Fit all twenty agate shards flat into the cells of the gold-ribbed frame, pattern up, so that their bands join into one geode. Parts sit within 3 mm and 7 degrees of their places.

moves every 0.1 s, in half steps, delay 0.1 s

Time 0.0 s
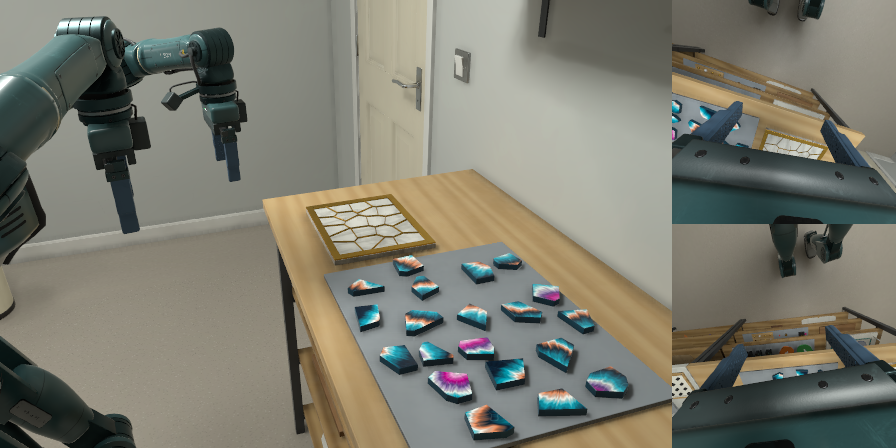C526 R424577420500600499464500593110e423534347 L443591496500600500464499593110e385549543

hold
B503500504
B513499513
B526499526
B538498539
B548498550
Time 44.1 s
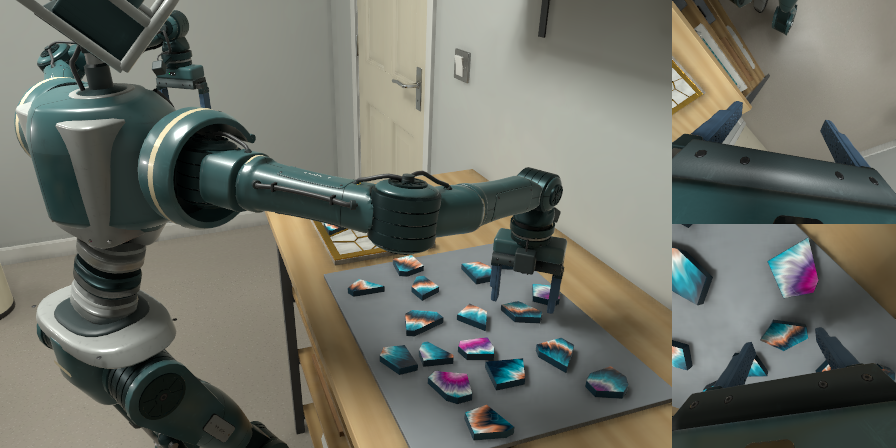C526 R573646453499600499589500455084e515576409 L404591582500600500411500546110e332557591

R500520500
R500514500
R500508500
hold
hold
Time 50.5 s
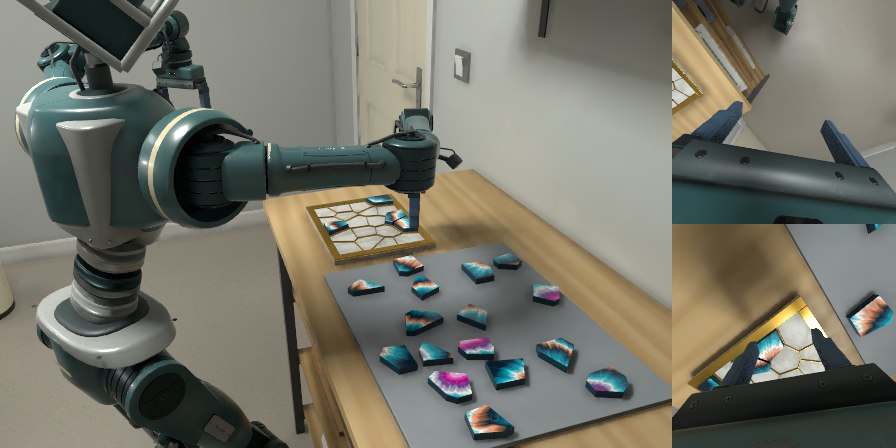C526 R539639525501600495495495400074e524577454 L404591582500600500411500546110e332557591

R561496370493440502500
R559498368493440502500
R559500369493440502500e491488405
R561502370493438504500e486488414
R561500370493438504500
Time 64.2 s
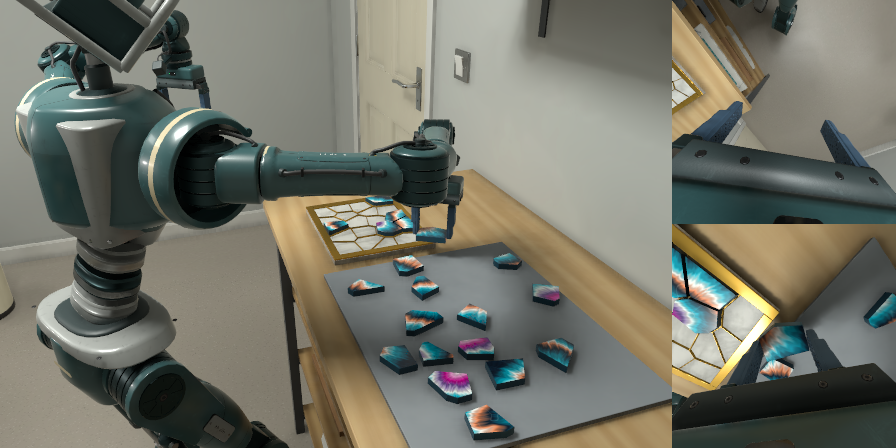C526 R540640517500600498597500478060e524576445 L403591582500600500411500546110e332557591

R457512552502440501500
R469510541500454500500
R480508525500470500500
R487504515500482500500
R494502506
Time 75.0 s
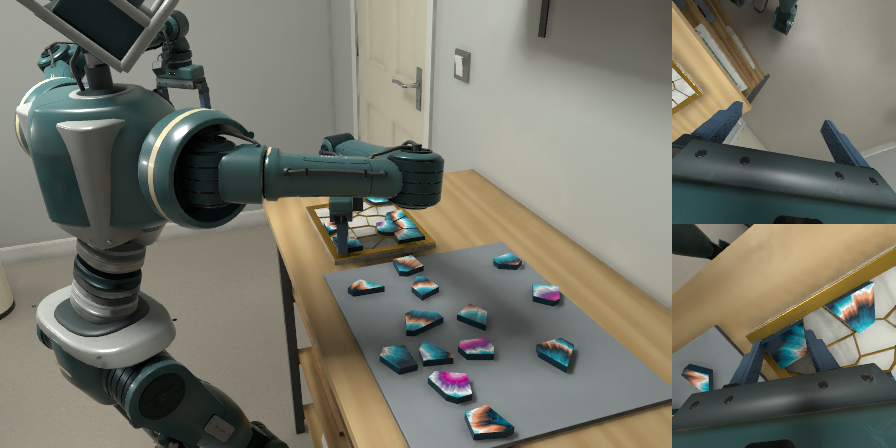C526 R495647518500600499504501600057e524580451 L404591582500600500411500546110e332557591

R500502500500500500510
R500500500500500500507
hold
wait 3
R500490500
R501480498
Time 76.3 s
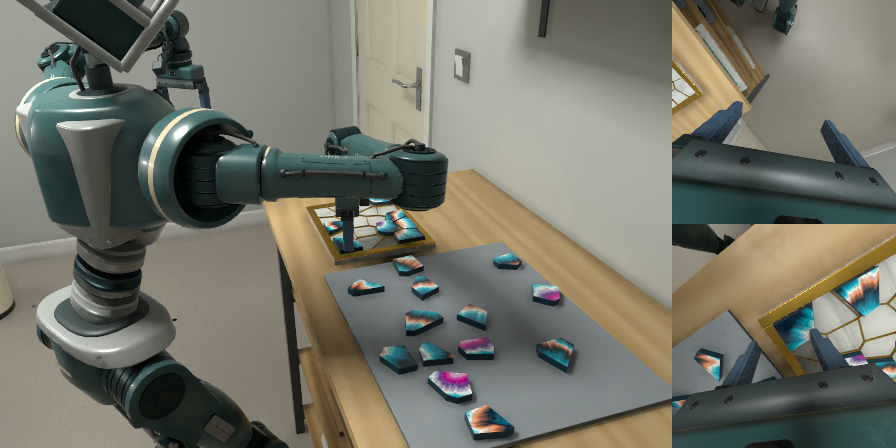C526 R501641510500600499503501600070e524577437 L404591582500600500411500546110e332557591

R552488399500494500500
R547494393498494499500
R542498389498494499500
R534500387498494499500
R529500383500494500500
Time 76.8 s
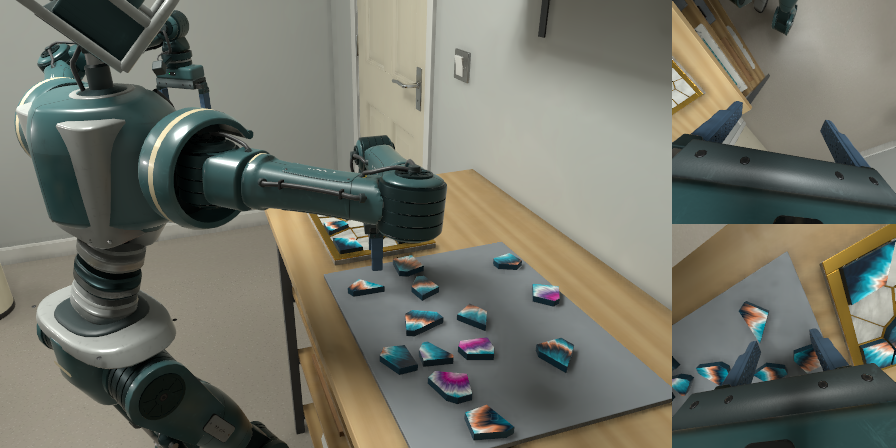C526 R513639482500600499498501600070e513574406 L404591582500600500411500546110e332557591

R522500379500494500500
R517502377498494499500e410490399 Le502500501
R511508376498494499500
R506514376500494500500
R499516379
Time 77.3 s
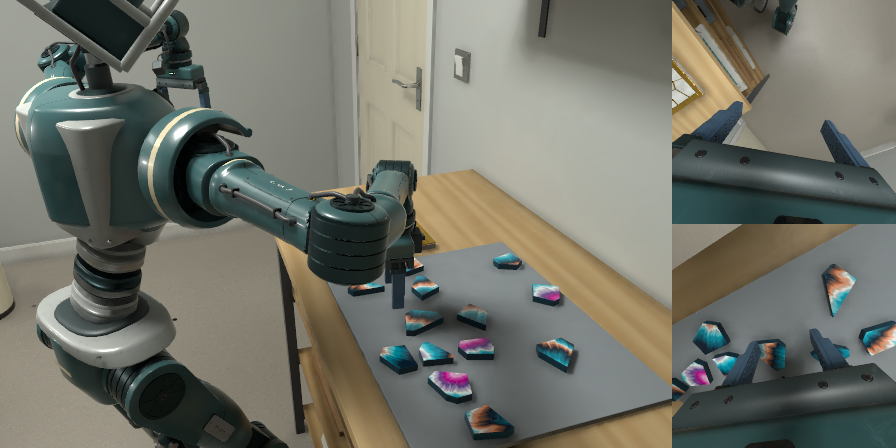C526 R517640451500600499492500600070e488571380 L404591582500600500411500546110e332557591

R494516389498496499500
R493514412498496499500e423492466
R495512434
R498508460500498500500
R498504479
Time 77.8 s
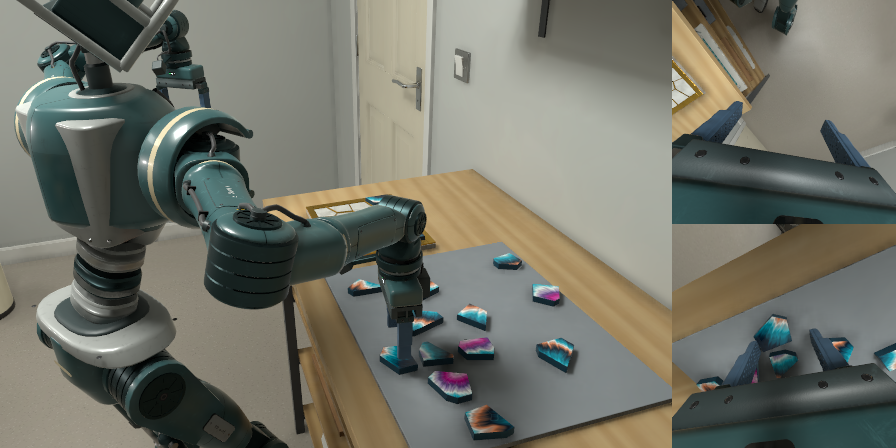C526 R515643427499600500489500599070e470568371 L404591582500600500411500546110e332557591

R499502491
hold
hold
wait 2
R500508500
R500518500
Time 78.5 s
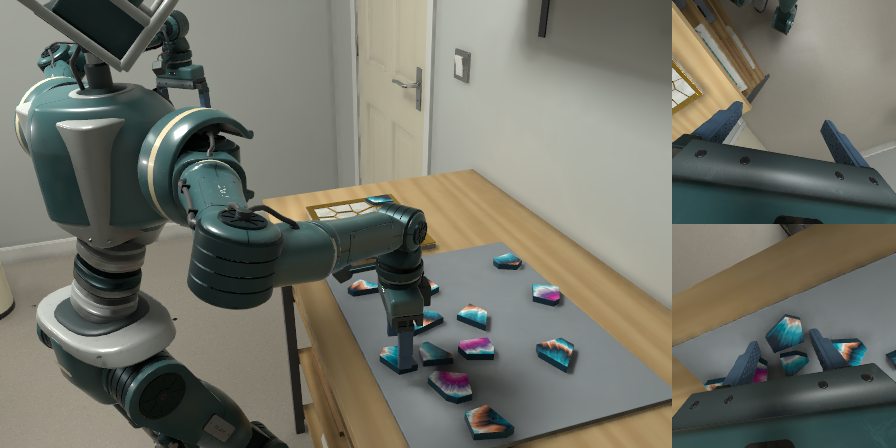C526 R515644425500600500489500599070e469567371 L404591582500600500411500546110e332557591

R500522500
R500520500
R500514500
R500508500
hold
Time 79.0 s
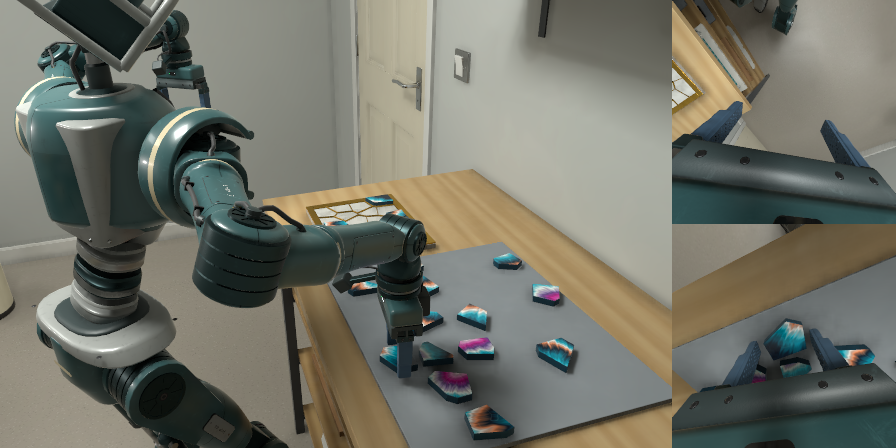C526 R515648425499600500488500599070e471567372 L404591582500600500411500546110e332557591

hold
R500500500499500502483
hold
hold
hold
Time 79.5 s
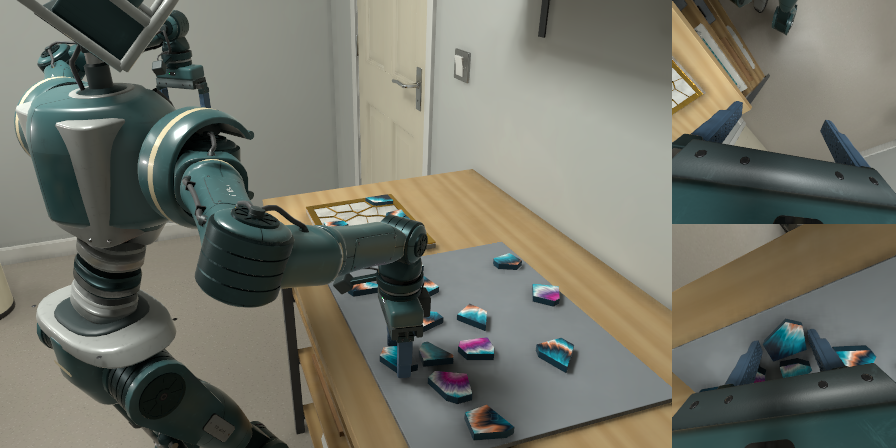C526 R515649425499600499489501599060e471567372 L404591582500600500411500546110e332557591

hold
hold
R500486500
R501474504500502500500
R501470525500512500500e510508503
R503470553500526500500e536516513
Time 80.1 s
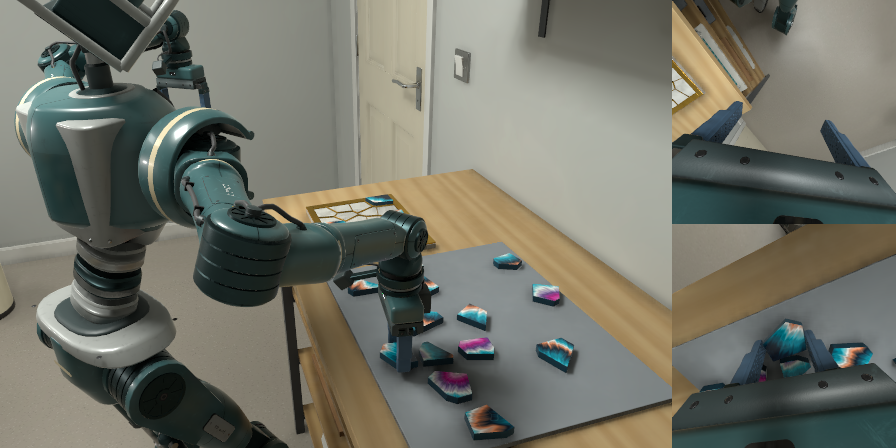C526 R515645426499600499490501600055e471568372 L403591582500600500411500546110e332557591

R504472589500544500500e571518528 Le499494498
R504474618500560500500e602518548
R502480637500572500500
R497486646499580502500
R494492649501584502500
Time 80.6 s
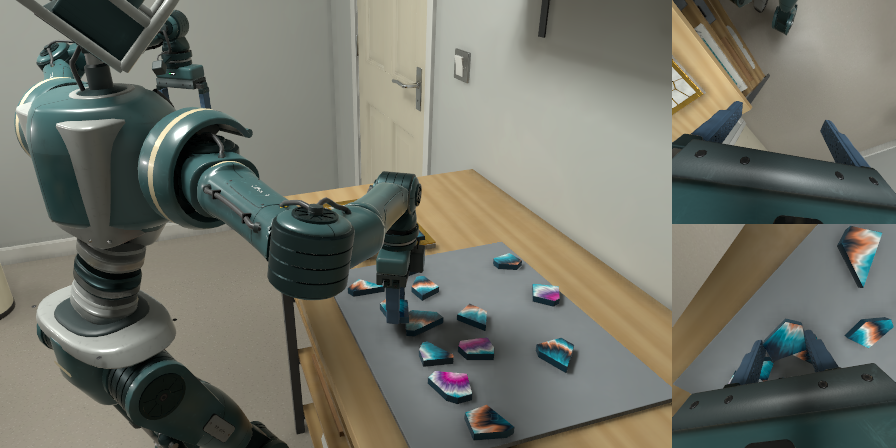C526 R516639453499600499538501593055e498572387 L404591582500600500411500546110e332556590

R490494648502584501500
R486496642502584501500
R483498639502584501500
R479500636500584500500e559504635
R476500633500584500500e544498637
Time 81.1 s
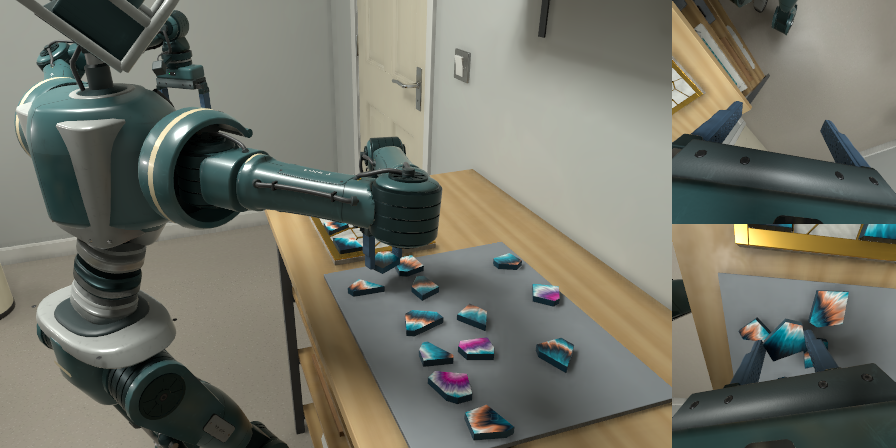C526 R513638491499600499591501542055e520574421 L404591582500600500411500546110e332556590

R473500628500584500500
R470500625502584501500
R466500619502584501500
R462500618500584500500
R457500612500584500500
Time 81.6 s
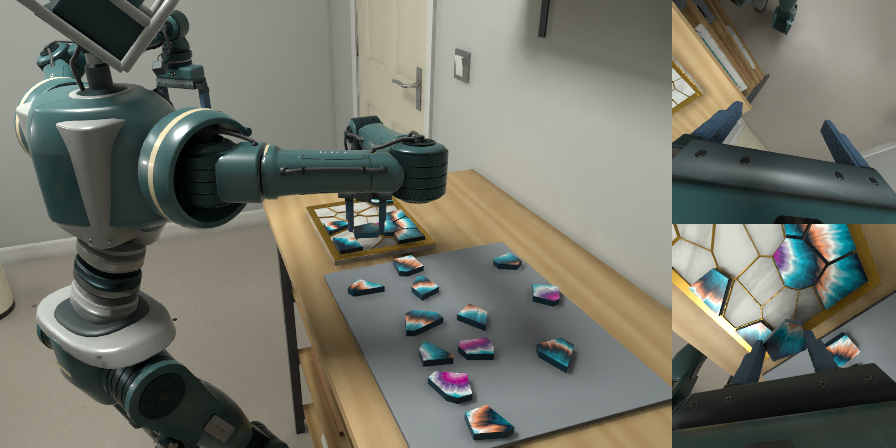C526 R506638524499600500595501468055e524576455 L404591582500600500411500546110e332556590

R454502609500584500500
R451504604500584500500
R450510602500582500500e457506606
R451514592500576500500e455504593
R453516578501568498500
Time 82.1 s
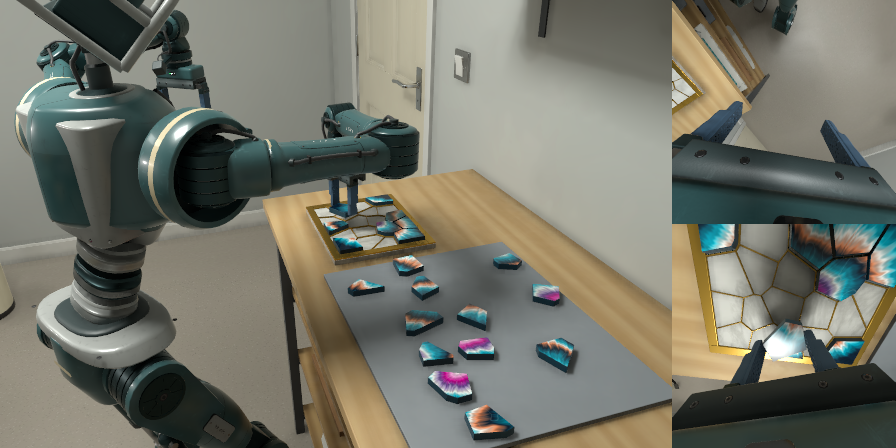C526 R494639552500600499548499412055e514577483 L404591582500600500411500546110e332556590

R460516561501556498500
R469512547500542500500
R479508529500528500500
R487506517502516501500
R496504507502508501500
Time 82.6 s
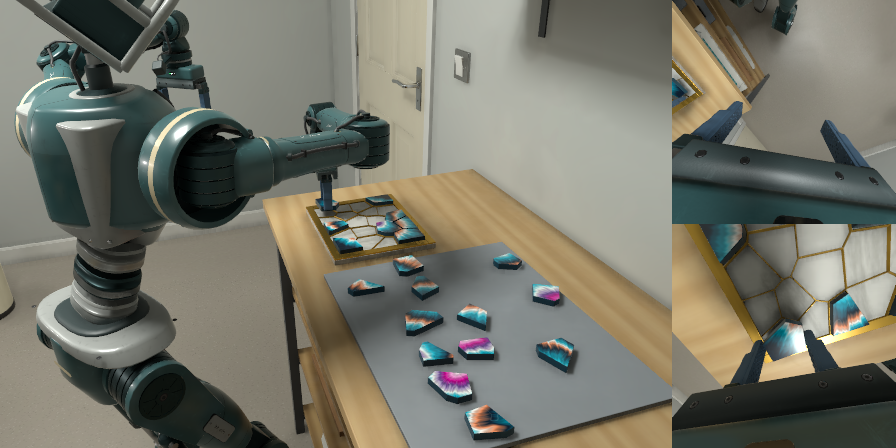C526 R486643564500600498511498401055e507579494 L404591582500600500411500546110e332556590

R499502504
hold
R498500499500500500500
hold
hold
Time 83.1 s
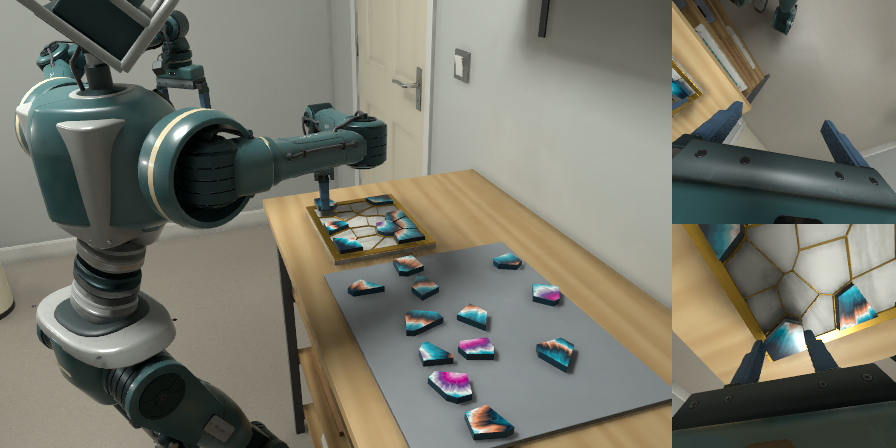C526 R485643566500600499507499400055e506580495 L404591582500600500411500546110e332556590

hold
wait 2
R500506500
R500514500
R500518500
R499518502
